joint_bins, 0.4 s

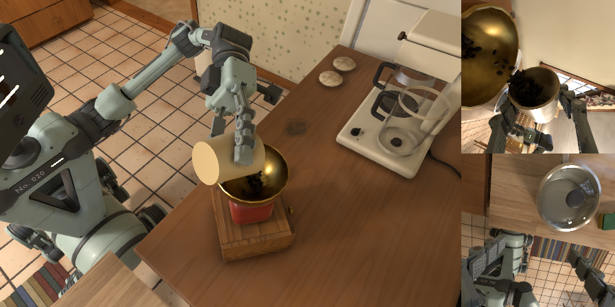R joints 163 25 -137 71 -32 110 -152, 467 -215 1115, 0 0 -100, 0 -100 0, 116. L joints -35 121 69 89 -30 41 -87, 610 176 1202, 61 -78 -15, 50 23 83, 63. Torso joints 163. Camera 765 -1 1537, -39 46 -80, 78 63 -2

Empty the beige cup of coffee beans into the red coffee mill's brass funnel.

128 128 128 128 128 128 128 255 109 112 137 141 158 100 128 107 128
